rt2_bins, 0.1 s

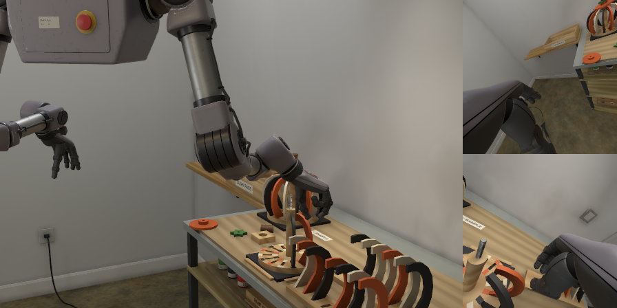R 339 -467 198, 6 -6 -100, 51 -85 8, 17, tips 15 31 125, 22 63 126, 5 63 125, -11 40 66, -27 38 59. L 372 325 259, 0 0 -100, -100 0 0, 96, tips 15 12 123, 26 -105 124, 5 -106 125, -16 -106 122, -40 -102 103. Base. Camera -1172 -693 697, 93 28 -21, 29 -96 0

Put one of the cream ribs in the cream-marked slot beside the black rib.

0 120 112 131 130 130 98 208 128 128 128 128 128 128 128 128 128 128 128 128 128 128 128 128 128 128 128 128 128 0 128 128 128 128 128 128 128 128 128 128 128 128 128 128 128 128 128 128
